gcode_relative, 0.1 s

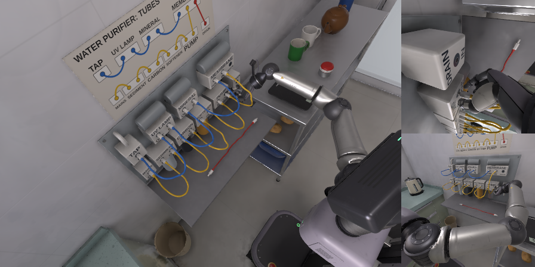R 646 -250 998, 67 74 2, -7 9 -99, 13, tips 8 22 104, 14 57 105, 5 36 56, -8 35 50. Base. Camera 211 270 1786, 43 -31 -85, -75 -65 -15

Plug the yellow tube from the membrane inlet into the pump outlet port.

G91 G1 X0.0 Y0.0 Z0.0 A0.0 B0.0 C0.0 S12.8
M100 (middle) 0.0 0.4 1.3
M100 (ring) 0.0 -0.4 1.5
